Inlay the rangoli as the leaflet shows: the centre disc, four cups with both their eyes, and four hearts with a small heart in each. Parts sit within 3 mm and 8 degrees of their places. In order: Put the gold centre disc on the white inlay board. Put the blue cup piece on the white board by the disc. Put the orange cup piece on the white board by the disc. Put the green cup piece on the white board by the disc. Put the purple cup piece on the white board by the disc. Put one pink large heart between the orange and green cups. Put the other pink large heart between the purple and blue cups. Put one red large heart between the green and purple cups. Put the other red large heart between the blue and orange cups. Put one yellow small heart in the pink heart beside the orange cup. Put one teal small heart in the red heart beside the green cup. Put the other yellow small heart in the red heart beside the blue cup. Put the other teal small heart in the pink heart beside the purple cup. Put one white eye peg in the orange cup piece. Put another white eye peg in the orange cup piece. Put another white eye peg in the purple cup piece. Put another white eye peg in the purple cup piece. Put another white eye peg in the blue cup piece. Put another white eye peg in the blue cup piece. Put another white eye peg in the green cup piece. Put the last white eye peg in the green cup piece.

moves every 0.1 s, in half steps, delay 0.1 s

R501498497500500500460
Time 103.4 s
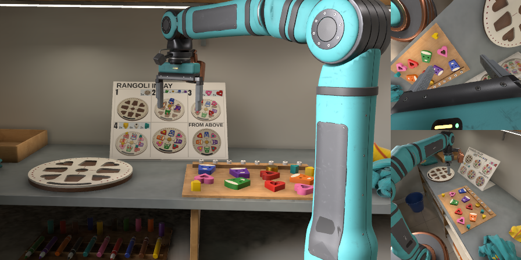C512 R490551563500600500409500541110

R509498499500500500460
R521500504500498500460
R547512512500496500461
R577530524500494500500
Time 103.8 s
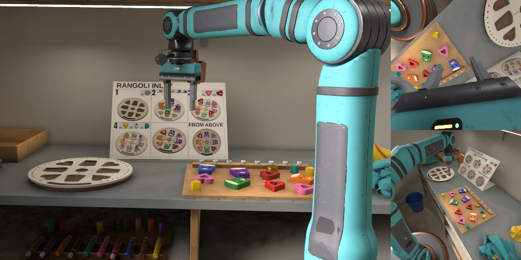C512 R492551564500600500408500540046

R609552535500494500500
R633574544500492500500
R650588548502490499500
R656596551502490499500
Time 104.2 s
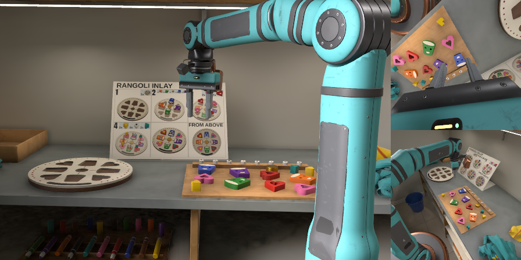C512 R508559569500600499407500537046

R661598551502490499500
R662598553502490499500
R662598553502488499500
R662598553502488499500
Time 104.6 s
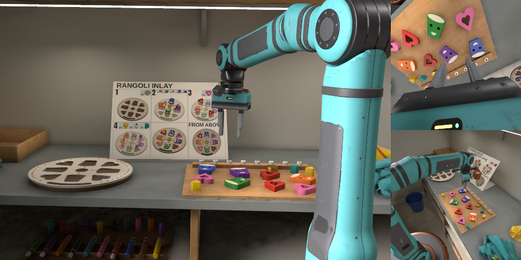C512 R535577579499600500405499531046

R655594550502488499500
R644586547501490497500
R618570537
R586550528501494497500
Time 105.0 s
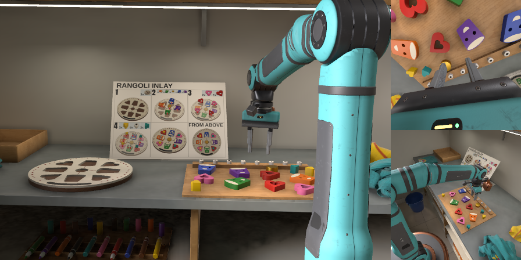C512 R555589586499600499403499526046

R554530517
R527514507
hold
R504500500502500499500
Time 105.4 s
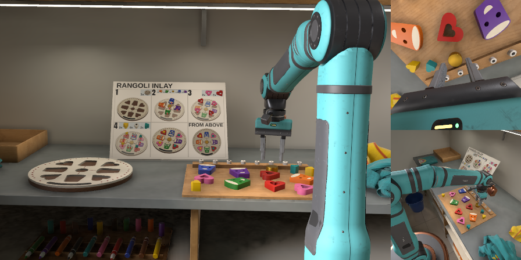C512 R564595589500600499403500524046

hold
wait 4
R500496496
hold
hold
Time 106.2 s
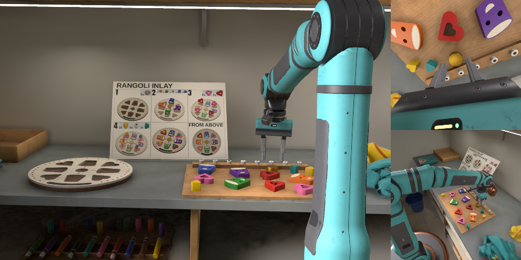C512 R564595589500600500403500524046

R501496497
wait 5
R500508500
R501518502
R501530502
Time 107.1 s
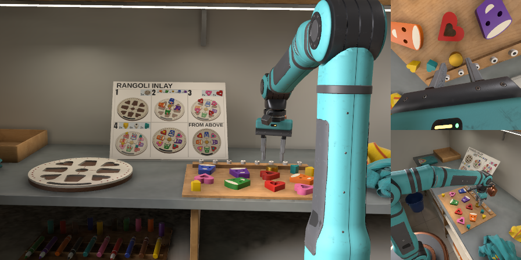C512 R564596589500600500403500524046

R502532499
R501528497
R501522497
hold
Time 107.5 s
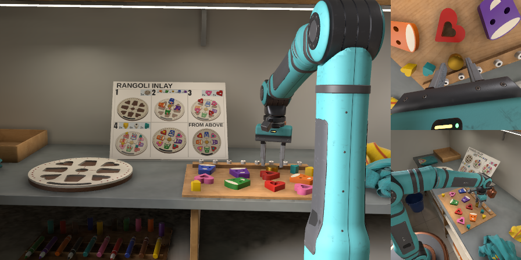C512 R564600589500600500403500524046

R501506497500500500460
R501502497500500500460
R501500497500500500463
hold
R502498499
R501488497
R499476498
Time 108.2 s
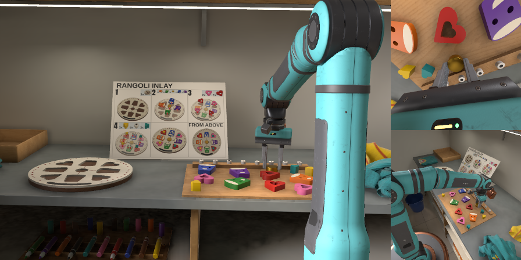C512 R564602589500600500403500524036

R486460497
R469450495
R435452492
R398462489
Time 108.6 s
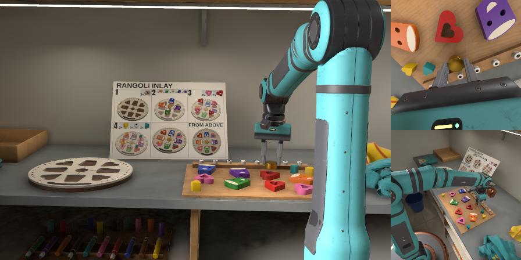C512 R563597589500600500403500524036

R361476485
R332486484
R317492481
R308496479
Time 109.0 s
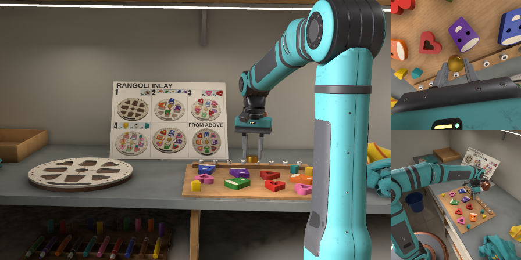C512 R541592587501600500403501524036

R306498478
R306498478
R306498478
R307498480
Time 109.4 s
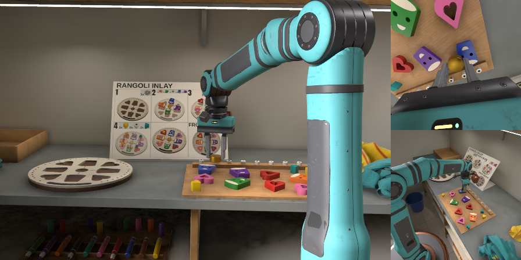C512 R511592584501600500403501524036

R307498480
R307498480
R306498478
R306498478
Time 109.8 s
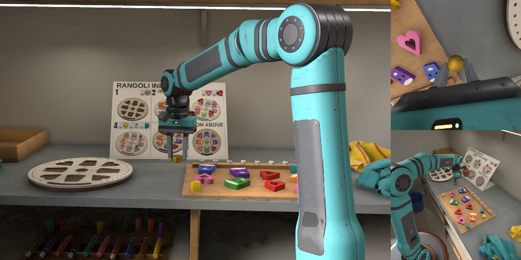C512 R482592581501600500403501524036

R306498478
R307498480
R305500481
R308500482
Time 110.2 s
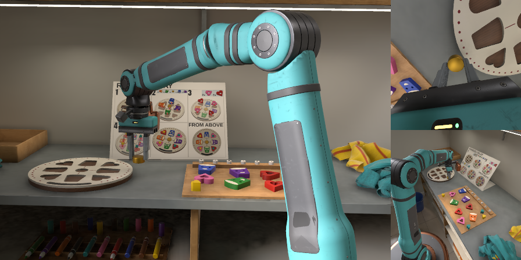C512 R455592579501600500403501524036

R319502482
R340504481
R375504486
R412504489
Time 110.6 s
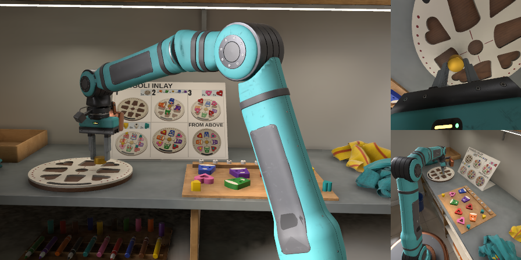C512 R424593576501600500403501524036

R450500495
hold
hold
hold
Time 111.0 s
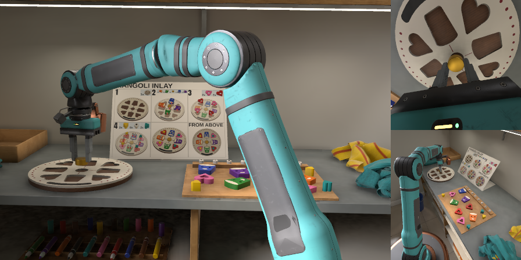C512 R416593575500600500403500524036

R501498497
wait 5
R501498497503500501500
R502498499
R502498499504500500500
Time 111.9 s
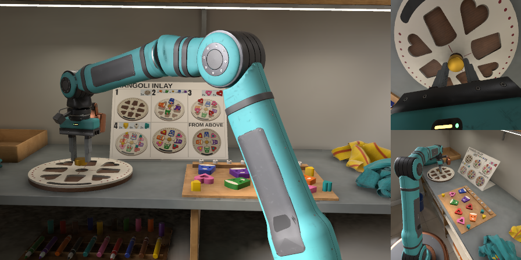C512 R415594575500600500403500524036

R502500499
R500504500503500498500
R501506502505500497500
R501504502506500499500
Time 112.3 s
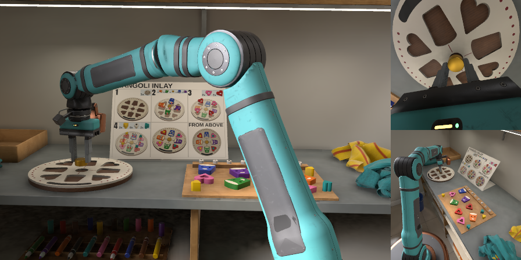C512 R415594575501600502403500524036

R501502502
hold
hold
R502498499
hold
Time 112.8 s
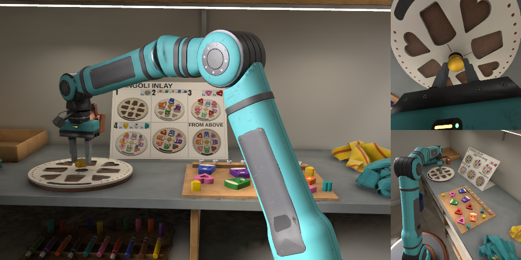C512 R416595576501600504403500524036

hold
R502504499
R502512499
R502518499
R501520497
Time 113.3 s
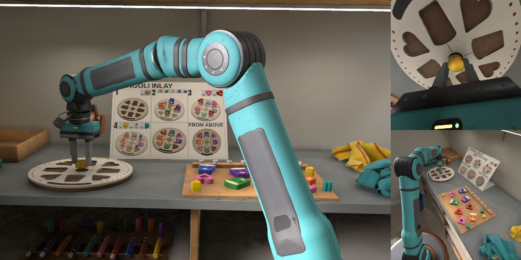C512 R416596576501600504403500524036

R501518497
R501518497
hold
hold
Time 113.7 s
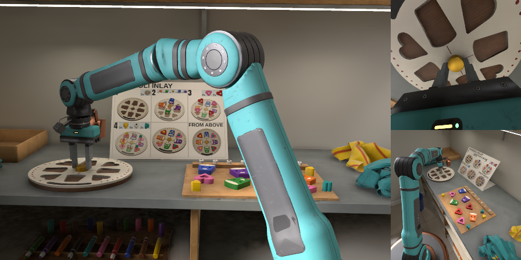C512 R416600576501600504403500524036

hold
R501500497502500499510
hold
hold
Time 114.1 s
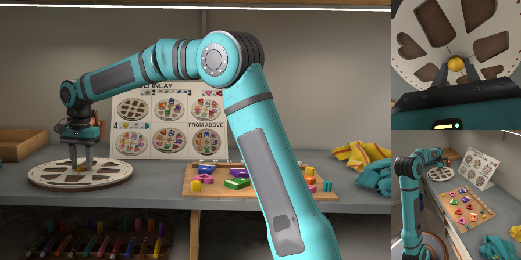C512 R416600576501600504403500524046

hold
hold
R502488499
R502476499
R509462499
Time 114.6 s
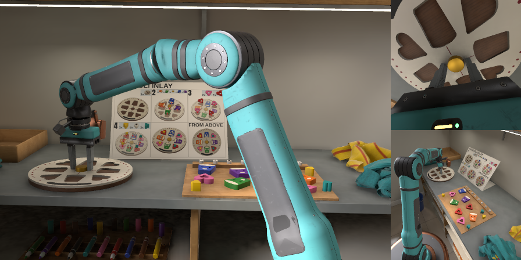C512 R416600576501600505403500524046

R521454499500500500512
R549460501498498501500
R582468505496498500500
R623480508494498501500
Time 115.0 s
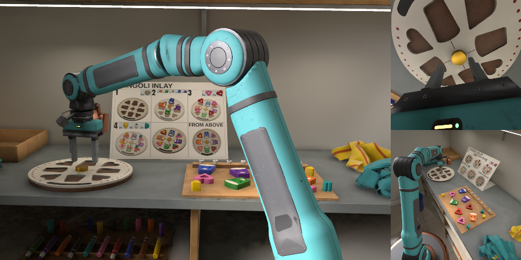C512 R419594576501600505403500524058

R652486510494498501500
R671494510494496501500
R679496512
R680498514497496499500
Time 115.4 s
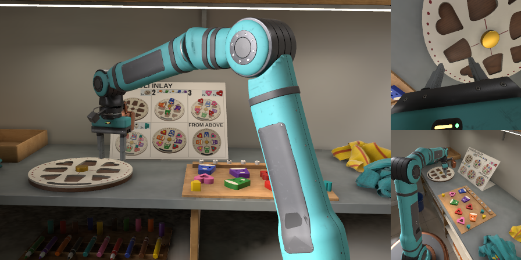C512 R446592579500600501402500522058

R682498513
R682496513500496500500
R685496513
R683500514502496499500
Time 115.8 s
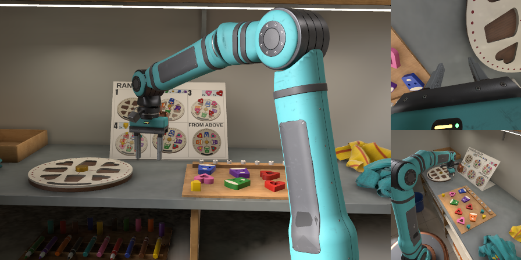C512 R470593581499600500402499521058

R681504515501496497500
R670508513501496497500
R653508511
R619508508
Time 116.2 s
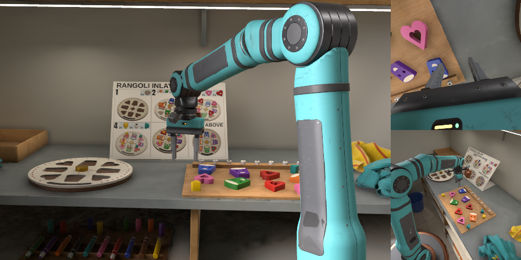C512 R501594584499600500402499519058

R583504507502498499500
R546502503
hold
hold
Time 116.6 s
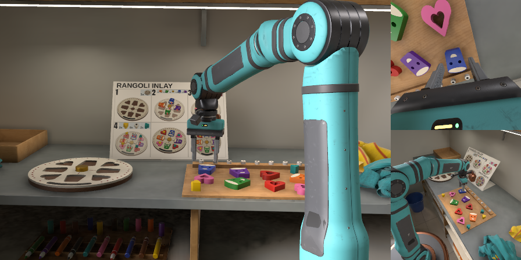C512 R511595585500600500402499518058

hold
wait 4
R502508499
R502518499
R502530499
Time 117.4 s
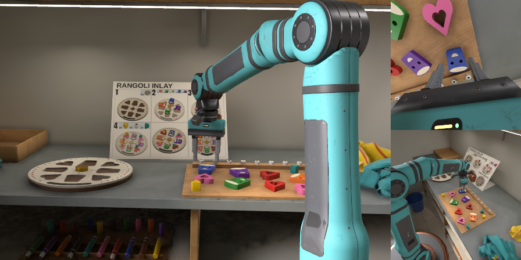C512 R511595585500600501402500518058

R502532499
R501528497
R501522497
hold
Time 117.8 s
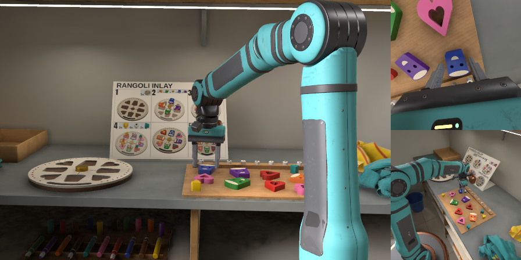C512 R511601585500600500402500518058

R501506497500500500460
R502500499500500500460
R502500499500500500460
R500498500500500500490
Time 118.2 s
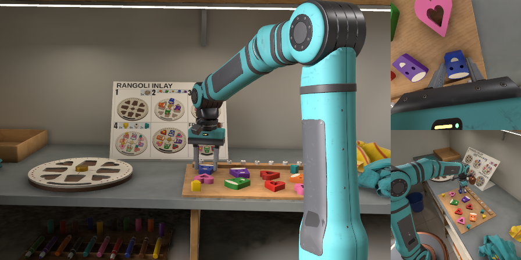C512 R511602585500600500402500518048

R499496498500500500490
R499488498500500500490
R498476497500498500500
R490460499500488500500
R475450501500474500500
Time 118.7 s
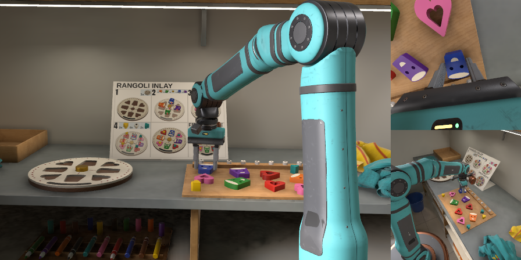C512 R511601585500600500402500518048

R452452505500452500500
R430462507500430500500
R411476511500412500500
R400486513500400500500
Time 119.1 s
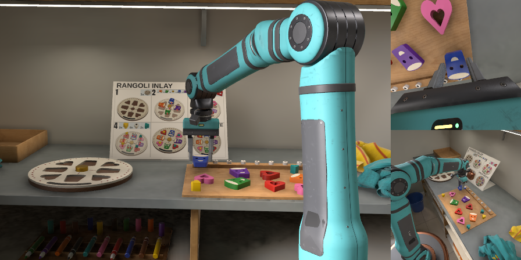C512 R504594586500600500400500491050

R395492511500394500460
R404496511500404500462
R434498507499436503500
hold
